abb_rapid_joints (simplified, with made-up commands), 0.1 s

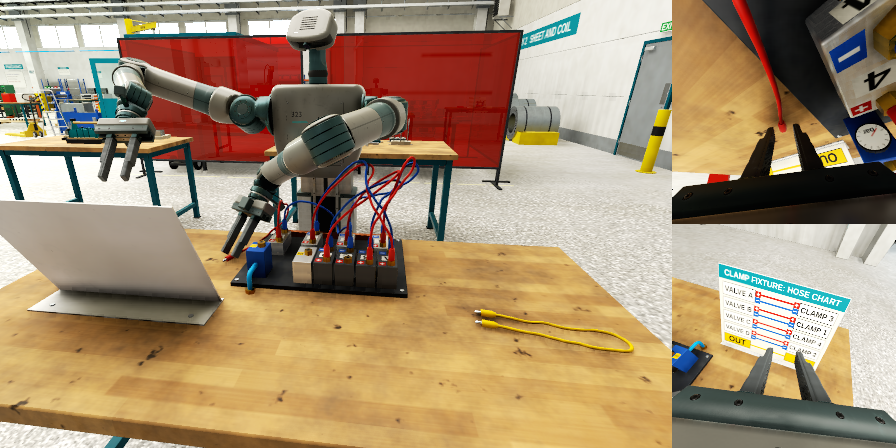R joints 23 109 -24 138 -112 37 47, 516 -429 1129, 73 16 -67, 21 -98 0, 40. L joints 88 -15 -118 123 -146 88 121, 407 -203 887, 59 -33 -74, 49 87 0, 34. Torso joints 728. Base. Camera 1287 225 1327, -93 -13 -36, -14 99 0
T_ROB_R: MoveAbsJ [22.9,109.1,-23.9,138.0,-111.9,37.4,46.7], v10, fine, tool0;
T_ROB_R: g_MoveTo 40.4;
T_ROB_L: MoveAbsJ [88.3,-15.2,-118.4,122.7,-146.0,87.8,121.4], v10, fine, tool0;
T_ROB_L: g_MoveTo 34.1;
Set_torso [728.4];
Set_base [0.0,0.0,0.0];

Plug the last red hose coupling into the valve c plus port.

T_ROB_R: MoveAbsJ [23.0,108.9,-24.3,138.0,-112.4,37.3,47.0], v20, fine, tool0;
T_ROB_L: MoveAbsJ [86.5,-15.1,-119.5,121.9,-147.8,88.0,121.1], v80, fine, tool0;
Set_torso [730.4];
Set_base [0.1,-0.2,0.0];
